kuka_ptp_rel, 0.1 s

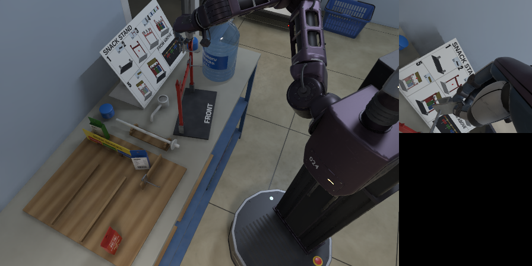R joints 54 132 -49 120 71 -68 48, 237 -568 379, -13 -31 -94, 68 -72 14, 0, tips 13 33 104, 20 43 105, 4 44 105, -8 35 47, -18 35 43. Torso joints 675. Base. Camera 569 133 962, -28 -50 -82, -87 49 0

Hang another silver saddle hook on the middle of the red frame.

PTP_REL {A1 0.81, A2 0.03, A3 -2.73, A4 0.90, A5 -1.61, A6 1.73, A7 -0.28}
